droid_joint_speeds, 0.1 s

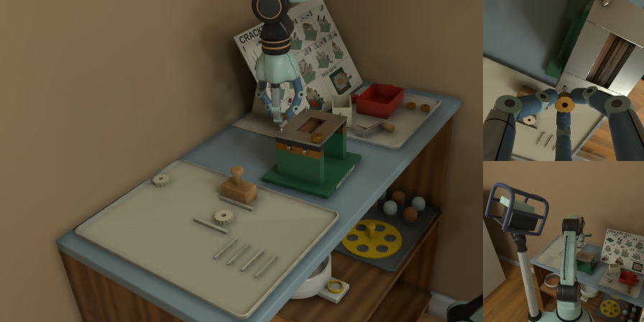R joints 3 25 87 -1 60 -156, 531 -30 170, 1 -2 -100, -90 45 -1, 19, tips 0 -16 146, 15 9 146, -15 9 146. Torso joints 279. Base. Camera 303 1030 713, 25 -82 -52, -97 -24 -9

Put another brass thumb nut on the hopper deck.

[0.00, 0.00, 0.00, 0.00, 0.00, 0.00, 0.98, 0.000, 0.000, 0.000, 0.000, 0.000, 0.000, 0.000, 0.000, 0.000, 0.000, 0.000, 0.000, 0.00]
